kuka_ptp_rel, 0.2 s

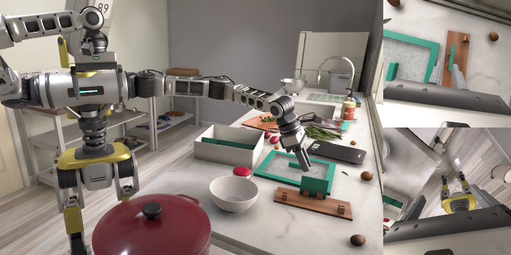R joints 125 8 -80 98 -53 98 -84, 277 39 343, 0 0 -100, 0 -100 0, 110. L joints 81 70 -83 58 75 -62 30, 524 635 107, 37 29 -88, 62 -79 0, 25. Torso joints 480. Base. Camera 1101 10 504, -88 34 -33, 37 93 0

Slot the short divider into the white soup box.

R: PTP_REL {A1 -0.07, A2 -0.03, A3 -0.06, A4 -0.07, A5 -0.06, A6 -0.01, A7 -0.08}
L: PTP_REL {A1 -0.04, A2 -3.07, A3 0.55, A4 -5.08, A5 0.58, A6 0.57, A7 -2.45}
